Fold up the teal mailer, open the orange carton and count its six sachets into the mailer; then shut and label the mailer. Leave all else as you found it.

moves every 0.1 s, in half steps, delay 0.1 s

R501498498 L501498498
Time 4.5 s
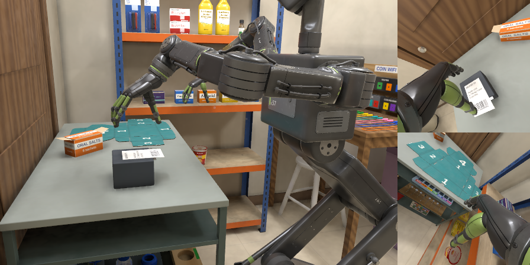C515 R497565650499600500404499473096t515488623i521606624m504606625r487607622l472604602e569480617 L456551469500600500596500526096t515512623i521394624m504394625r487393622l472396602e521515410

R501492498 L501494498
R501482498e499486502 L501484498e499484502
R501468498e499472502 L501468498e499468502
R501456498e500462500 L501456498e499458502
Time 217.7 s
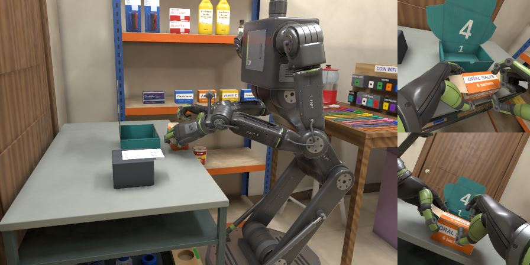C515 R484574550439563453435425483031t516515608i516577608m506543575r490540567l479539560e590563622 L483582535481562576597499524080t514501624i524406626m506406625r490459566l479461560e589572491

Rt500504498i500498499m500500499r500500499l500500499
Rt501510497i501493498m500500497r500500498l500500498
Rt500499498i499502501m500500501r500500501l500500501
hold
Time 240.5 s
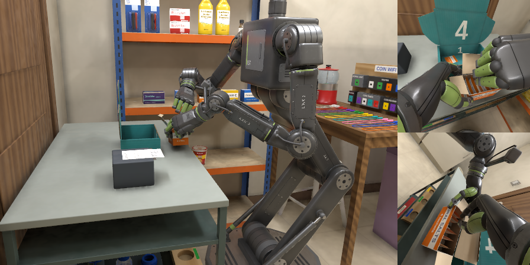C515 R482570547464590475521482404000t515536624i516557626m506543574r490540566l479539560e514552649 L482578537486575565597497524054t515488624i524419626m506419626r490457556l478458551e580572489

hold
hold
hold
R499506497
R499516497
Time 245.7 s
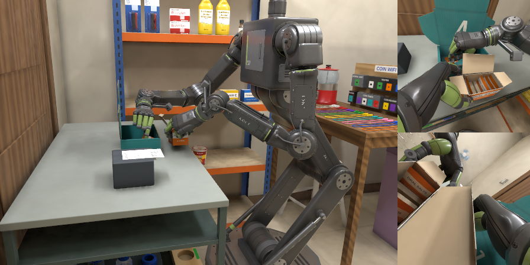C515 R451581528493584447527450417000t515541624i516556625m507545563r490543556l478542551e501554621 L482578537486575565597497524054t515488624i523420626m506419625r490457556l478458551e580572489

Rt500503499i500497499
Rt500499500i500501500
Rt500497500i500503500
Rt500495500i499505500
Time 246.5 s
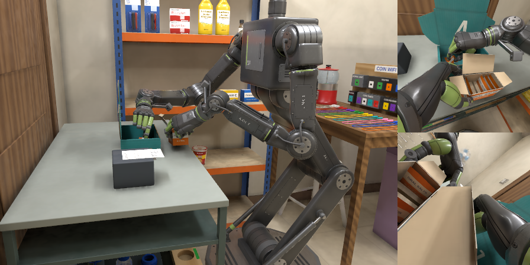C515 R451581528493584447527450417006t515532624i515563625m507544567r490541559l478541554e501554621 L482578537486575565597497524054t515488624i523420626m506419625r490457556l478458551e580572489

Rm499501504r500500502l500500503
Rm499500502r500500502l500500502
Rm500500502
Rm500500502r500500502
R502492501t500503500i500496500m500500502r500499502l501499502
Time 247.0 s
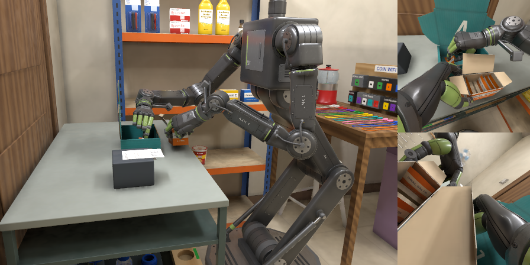C515 R451581528493584447527450417006t515532624i516562625m506543572r490541564l478540558e501554621 L482578537486575565597497524054t515488624i523420626m506419625r490457556l478458551e580572489

R504458509500502504500
R507424519500502507500i500496500
R518416528505502508500t500499500
R528424537509504508500t500504499i501495498m500500499r500500499l500500499
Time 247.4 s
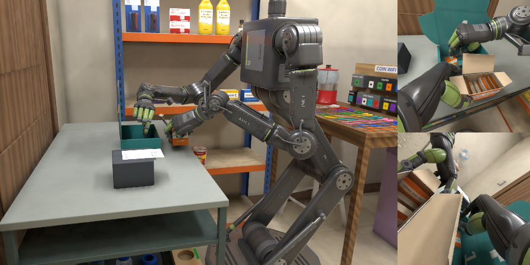C515 R451570530489584447527452417001t515534624i516558625m506543574r490540566l479539560e500551628 L482578537486575565597497524054t515488624i523420626m506419625r490457556l478458551e580572489

R542434546511506509500t500499500i500499499m500501500r500501500
R552444548512508510500t501504499i501496499m500500499r500500499
R564460541516508512500t501507498i501493498m500500497r500500497l500500498
R574476533519510515500t501509497i502491497r500500497l501500497
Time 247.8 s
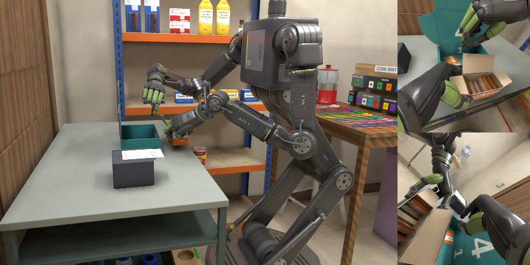C515 R461556541479588456526462411000t515536623i517555624m506544573r490540565l479539559e502547642 L482578537486575565597497524054t515488624i523420626m506419625r490457556l478458551e580572489

R580496520519510515500t500506498i501494498m500500497r500500497
R579514510515508514500t499496502i499505502m500500503r500500503l500500502
R563530502504502509500t499498501i499503501m500500501r500500502l500500501
R544546498491496504500t500499501i500501501m500500499r500501500l500501500
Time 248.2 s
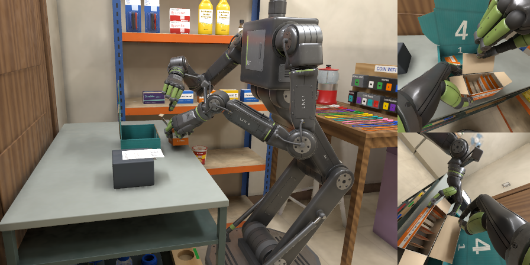C515 R477558545467589468524476406000t515538623i517553624m506543572r490540564l479539558e508548649 L482578537486575565597497524054t515488624i523420626m506419625r490457556l478458551e580572489

R528558494479490499500t500499501i499503501m500500502r500500502l500500501
R516560494474488495500m500500502l500500502
R505540496482494498500
Rm500500501
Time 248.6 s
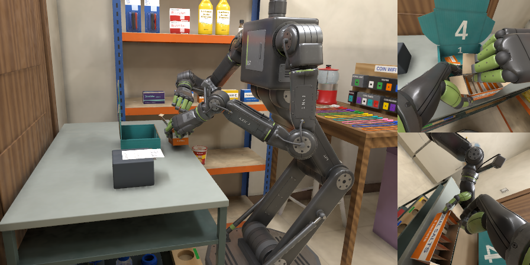C515 R482568544470584456529464411000t515537624i516556625m506543573r490540566l479539559e516551653 L482578537486575565597497524054t515488624i523420626m506419625r490457556l478458551e580572489

Ri500501500
hold
hold
R501508498498500499500
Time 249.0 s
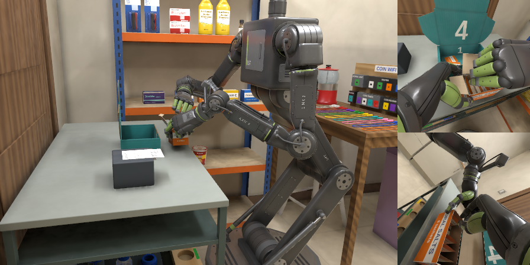C515 R482570544470583453529461413000t515536624i516557625m506543574r490540566l479539560e517551654 L482578537486575565597497524054t515488624i523420626m506419625r490457556l478458551e580572489

R503516495497500501500
R503518495
R503516495
R502514497
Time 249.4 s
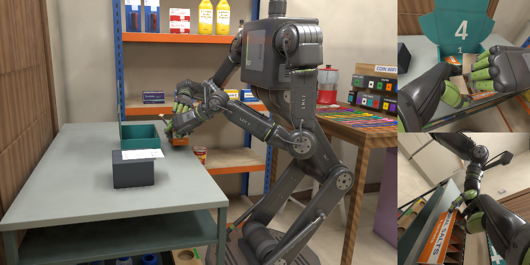C515 R482574543470582452529460413000t515536624i516557625m506543574r490540566l479539560e519552653 L482578537486575565597497524054t514488624i523420626m506419625r490457556l478458551e580572489

R502512497
hold
hold
Lt504482498
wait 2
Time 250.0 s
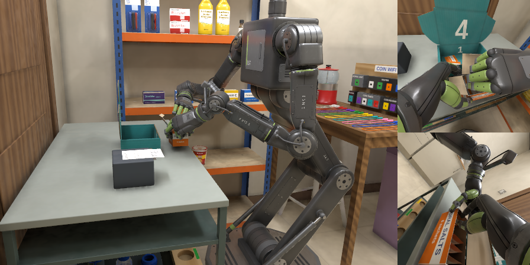C515 R482575542470582451529460413000t515536624i516558625m506543574r490540566l479539560e519553653 L482578537486575565597497524054t513488624i523420626m506419626r490457556l478458551e580572489

R502496501
R501488503
R501492498
R502498494
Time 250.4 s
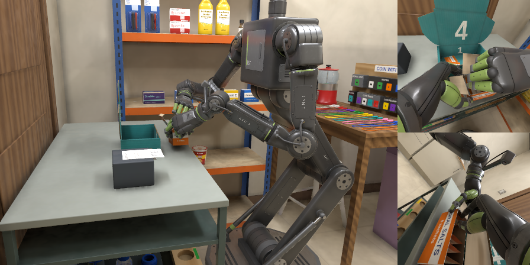C515 R482574543470582452529460413000t515536624i516557625m506543574r490540566l479539560e518552653 L482577537486574565597498524054t515488624i523420626m506419626r490457556l478458551e580572489

R503504492
R503508495
R502512497i499503501
R502514497
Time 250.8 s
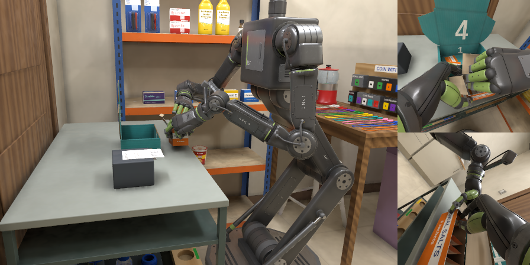C515 R482575542470582452529460413000t515536624i516555625m506543574r490540566l479539560e518553652 L482578537486575565597497524054t513488624i523420626m506419626r490457556l478458551e580572488

R502514497i499503502 Lt505482498
R502516497i499504502
hold
R503512499 Lt508482498m500511497
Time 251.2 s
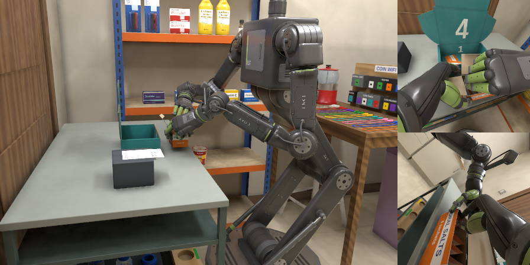C515 R482577541470582452529460413000t515536624i516556626m506543574r490540566l479539560e519553652 L482578536486575565597497524054t512488624i523419626m506419626r490457556l478458551e580572488

Ri499504500
hold
R501504498t500505500i500499500
Ri500501500
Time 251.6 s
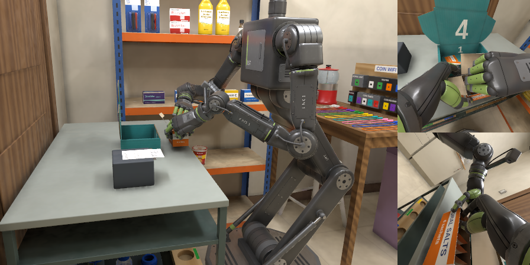C515 R482577541470582451530460413000t515537625i516557626m506543574r490540566l479539560e519553652 L482578536486575565597497524055t514489624i523419626m506419626r490457556l478458551e580572488

Rt500505500i500500499
Rt500503499i501496499
Rt501508497i502490497m500500498r500501498l500500498
Rt502513495i503484495m500500497r500500497l501500497
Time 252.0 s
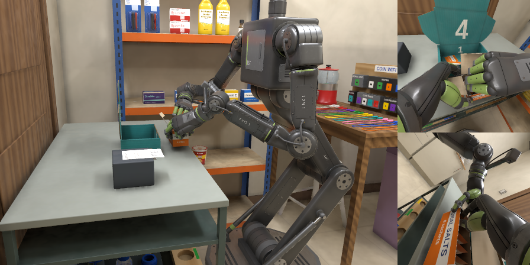C515 R482577541470582451530460413000t515540625i516556626m506543574r490540566l479539559e519553652 L482578537486575565597497524055t514489624i523419626m506419626r490457556l478458551e580572488

Rt502515494i503484494m500500497
Rm500500497r500500497l501501497
Rm500500497r500500497
Rm500500497l500500498
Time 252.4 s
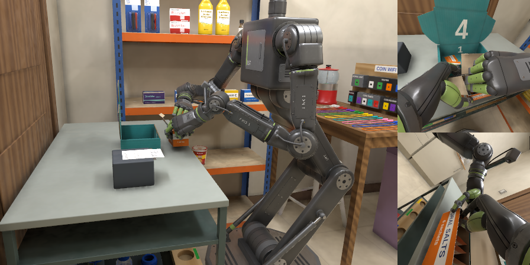C515 R482577541470582451529460413000t516540624i517555626m506544570r490540562l479540555e519553652 L482578537486575565597497524055t515489624i523419626m506419626r490457556l478458551e580572488

Rm500500497r500500497l500500498
R503500499
R502482504m500500497r500500497l500501498
R501460510
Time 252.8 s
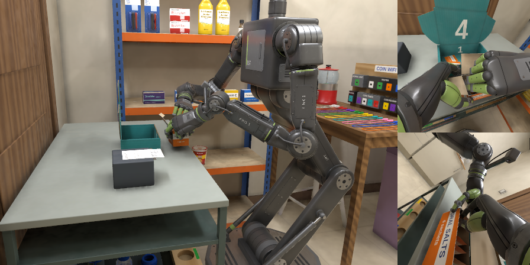C515 R482575542470582452529460413000t516540624i518554626m506544567r491540559l479540553e519553652 L482578537486574565597498524055t517489624i523419626m506420625r490457556l478458551e580572488

R499440513m500500497r499501498l500501498
R496428517 Lt499481498m499508498
R492418521502500497500
R483414523504500493500m500501499r500501499l500501499
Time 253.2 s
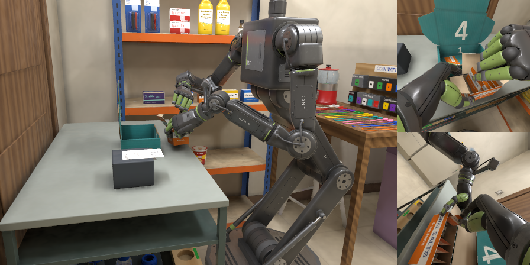C515 R481560546471583452529460413000t516540624i518554626m506544564r490541557l478541551e514547655 L482578537486575565597498524054t518489624i523419626m505420625r490457556l478458551e580572489

R468420517505500492500
R452434508503498488500 Lt499481498m500509498
R437458495500496486500r500502499
R423482484497494486500
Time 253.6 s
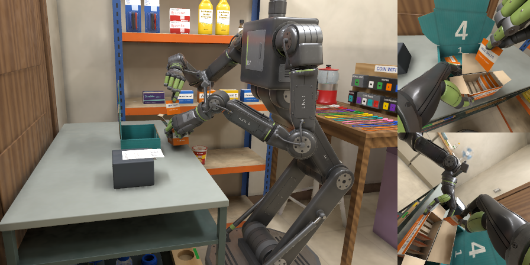C515 R471547548479586454527459413000t516540624i518554626m506545563r490542556l478542551e503541652 L482578537486575565597498524054t516489625i523419626m505420625r490457556l478458551e580572489

R420512477495494492500
R425534473492496497500
R432552473493496503500 Lt499481497m500509498
R440564476493496507500
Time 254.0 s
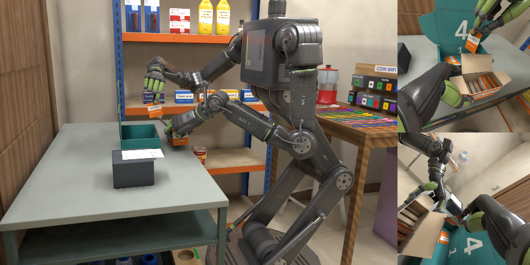C515 R454553542484584449529454416000t516540624i518554626m506545563r490543556l478542551e498544641 L482578537486575565597497524054t516489625i523419626m506420625r490457556l478458551e580572489

R446572477494498510500
R454574480494498510500t504515494
R470568483
R487564487499500502500
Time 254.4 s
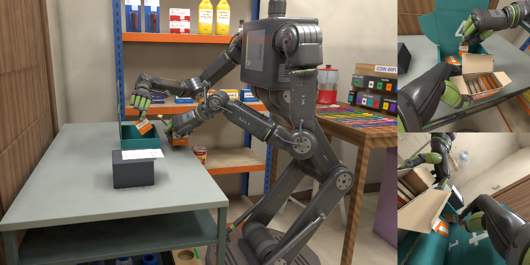C515 R443569537481581445533452419000t515540624i518554626m506545563r490543556l478542551e498549630 L482578537486575565597497524054t515488624i524420626m506419625r490457556l478458551e580572489

R496562491501500498500
R501554491
R502532494501500498500
hold
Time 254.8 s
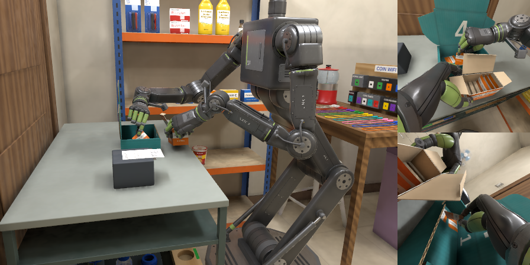C515 R443580536482581444533452419000t516539624i518554626m506545563r490543556l478542551e499551626 L482578537486575565597497524054t515488624i524420626m506419625r490457556l478458551e580572489

hold
hold
Rt501508497i500493497
Rt499500500i500499500
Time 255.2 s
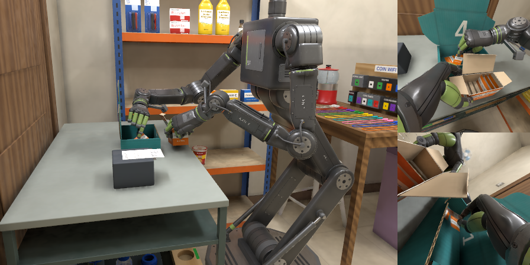C515 R443581536483581445532452419000t517538625i518554625m506545563r490543556l478542551e499552625 L482578537486575565597497524054t515488624i524420626m506419625r490457556l478458551e580572489

Rt500498500i500502500
Rt500497500i500505500
Rt500495500i500507500m500500502r500499502l500499501
Rt499495499i499508500m500499505r500496503l501497503
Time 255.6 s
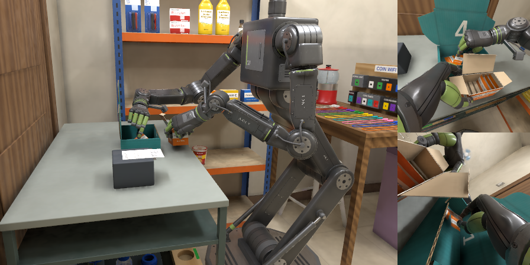C515 R443581536483582445532452419002t517534625i517558625m506545564r490543556l478542551e499552625 L482578537486575565597497524054t515488624i524420626m506419625r490457556l478458551e580572489

Ri499504500m500499504r500499505l500499504
Rt499499500m500499507r500499504l500499503
Rt499500500i499500500r500501505l500499506
Rm500500505r500499505
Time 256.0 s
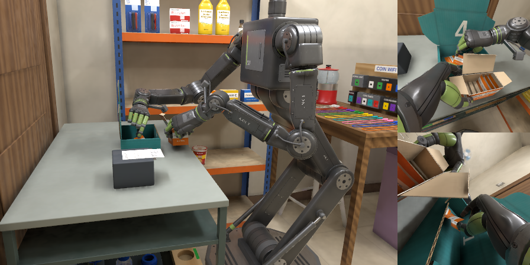C515 R443581536483582445532452419007t516531624i516563625m506543571r490541562l478539556e499552625 L482578537486575565597497524054t515488624i524420626m506419625r490457556l478458551e580572489

hold
Ri499499500m500500502r500500502
Rr500500501
R503478507500502500500 L503500499503500502500
R505444515500506500500 L502506497508500503500
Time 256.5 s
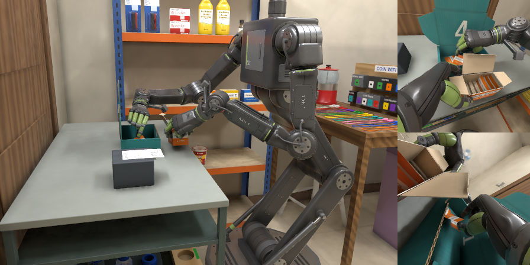C515 R443580536483582445532452418006t516531624i515562625m507543574r490540566l478539559e500552626 L482578537486574565597498524054t515488624i524420626m506419625r490457556l478458551e581572488

R510426525502512497500 L503510492511500502500
R516432534502520489500 L503510492511500502500
R522446543505530482500 L503510492511500502500
R528454549506536475500 L503510495511500502500
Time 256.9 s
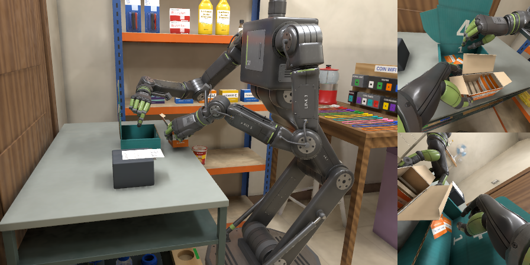C515 R444568541480583448523452415006t515531624i515562625m507543574r490540566l478539559e500549635 L482580536485570570597497524054t515488624i524420626m506419625r490457556l478458551e583572487

R530460553506538473500 L503512495511500502500
R532464554507540471500 L503512492511500502500
R532468554506544468500 L502508494509500501500
R531472551504544467500 L502502497
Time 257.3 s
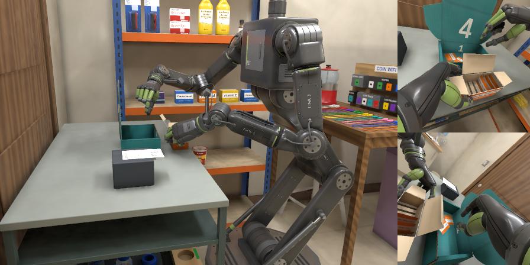C515 R451559553483589458488455411006t515531624i515562625m507543574r490540566l478539559e506545651 L482582535484563576597497523054t515488624i524420626m506419625r490457556l478458551e586571484

R532482547502542468500
R530492543498540466500 L501500498500498500500
R530504536495540463500
R531512529494540465500 L501500498500500500500
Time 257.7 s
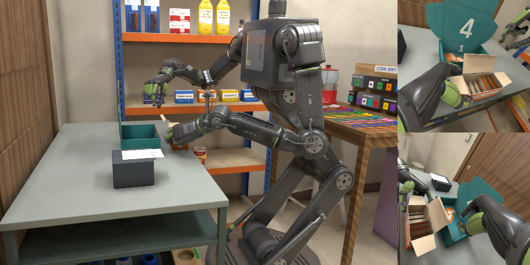C515 R459555565495592462446465423006t515531624i515562625m507543574r490540566l478539559e515540663 L483582535483562577597497524054t515488624i524420626m506419625r490457556l478458551e587571484

R530520524491538466500
R529526521488538464500
R530530519487538465500
R530530519487538465500
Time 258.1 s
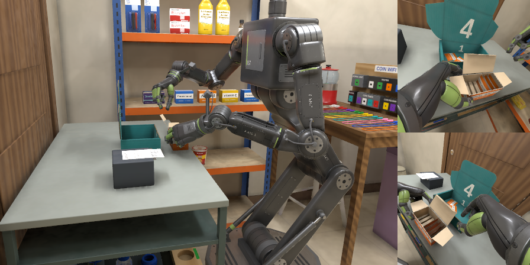C515 R466561571507589454419478446006t515531624i515562625m507543574r490540566l478539559e525542668 L483582535483562577597497523054t515488624i524420626m506419625r490457556l478458551e587571484

R530530519487538465500
R530530519487538465500
R524522515491530473500
R511510505497514486500
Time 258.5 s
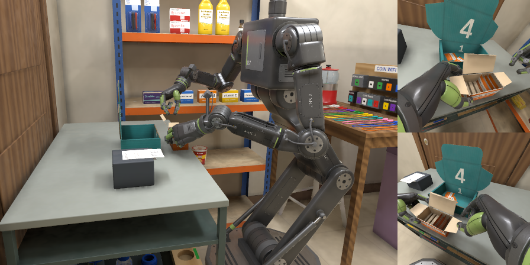C515 R472567575514580442404497473006t515531624i515562625m507543574r490540566l478539559e535545669 L483582535483562577597497523054t515488624i524420626m506419625r490457556l478458551e587571484

hold
hold
hold
Lt502482498
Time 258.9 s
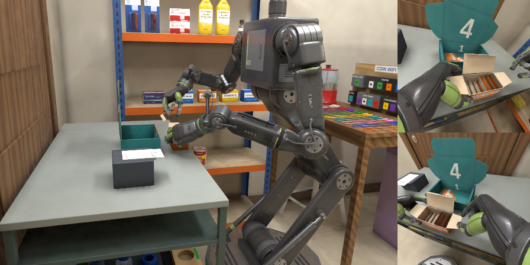C515 R473568575515580441403500476006t515531624i515562625m507543574r490540566l478539559e536545669 L483582535483562577597497523054t515488624i524420626m506419625r490457556l478458551e587571484

hold
R499500497
hold
R500498496
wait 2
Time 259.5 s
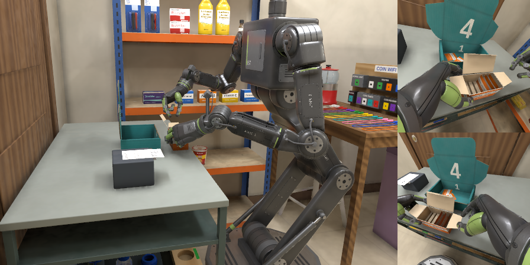C515 R473568575515580441403500476006t515531624i515562625m507543574r490540566l478539559e535546669 L483582535483562577597497523054t515488624i524420626m506419625r490457556l478458551e587571484

hold
Rt499496501i500507501m499500504
Rt499483503i499520503m499505523
Rt499468501i505533501m498528543
Rt500463498i508534498m497552544
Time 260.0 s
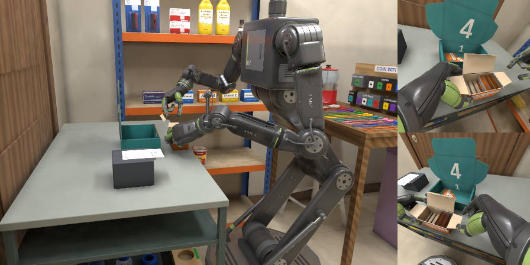C515 R473568575515580441403500476035t514515627i515582628m505548599r490540566l478539559e535546669 L483582535483562577597497523054t515488624i524420626m506419625r490457556l478458551e587571484

Rt501472496i507524496m499550526
Ri505512497m503538508
Ri502504499
hold
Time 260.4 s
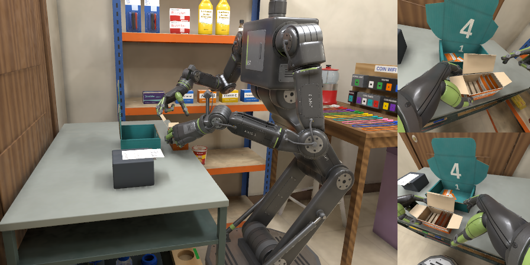C515 R473568575515580441403500476096t515488623i524606624m506604626r490540566l478539559e535546669 L483582535483562577597497523054t515488624i524420626m506419625r490457556l478458551e587571484

R501504498497500501500t500505501i500495501m501495499
R501526487488500497500t500504501m500500499
R503548476475500494500t500510503i500495502m500495500r500500499l501500499
R505556470473500494500t500507500i500495500m500495500r500500501l501500500
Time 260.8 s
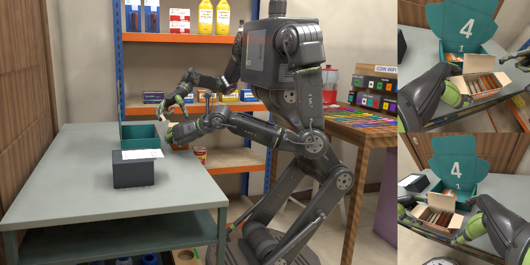C515 R473573572517573434403500475094t515493624i524601626m506603625r490540566l478539559e539548667 L483582535483562577597497523054t515488624i524420626m506419625r490457556l478458551e587571484

R508552469475500494500
R510540462482500495500m500495500r500500501
R512528455488502497500t499501500m500498500
R509514468t499500500i500499500m500498500
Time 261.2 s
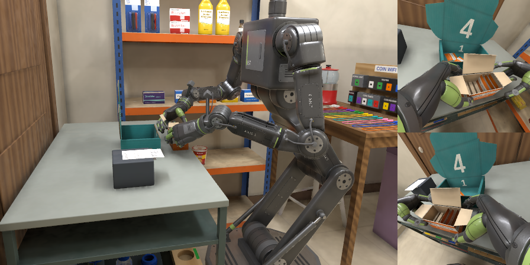C515 R475583564519562424403500476082t515499624i523596625m506596625r490540566l479539559e542554661 L483582535483562577597497523054t515488624i524420626m506419625r490457556l478458551e587571484

hold
hold
hold
hold
hold
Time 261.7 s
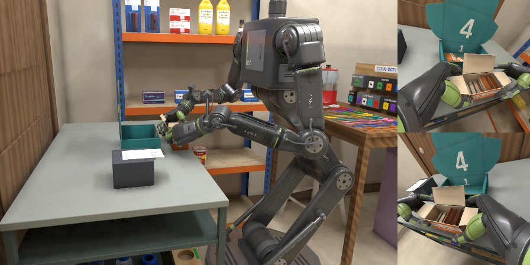C515 R476583562519562424403500476081t515499624i523595625m506595625r490540566l479539559e543555660 L483582534483562577597497523054t515488624i524420626m506419625r490457556l478458551e587571484

R500500500
hold
R500498500
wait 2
Rt500506500i500495500m500495500
hold
Rt500505500i500495500m500495500
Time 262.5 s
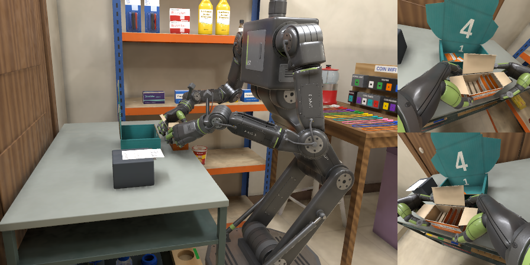C515 R476583563519562424403500476073t515503624i523591625m506591625r490540566l479539559e543555660 L483582534483562577597497523054t515488624i524420626m506419625r490457556l478458551e587571484

Rt500505500i500495500m500495500
Rt500505500i500495500m500495500
Rt500505500i500495500m500495500
Rt500505500i500495500m500495500
